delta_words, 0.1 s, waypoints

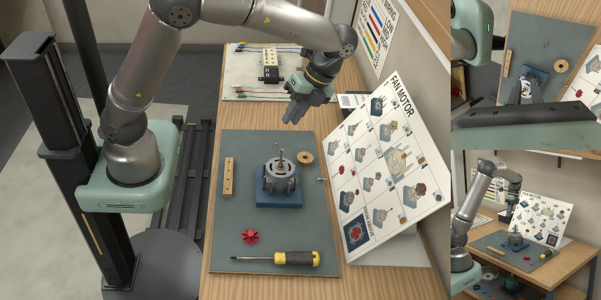R 158 604 738, -38 93 -4, 88 37 30, 18. Base. Camera 802, -1 69 72, 100 2 0

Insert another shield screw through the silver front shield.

R left 10 down 40 away 80 tipnear 31 cw 10 tipright 19 B500500500
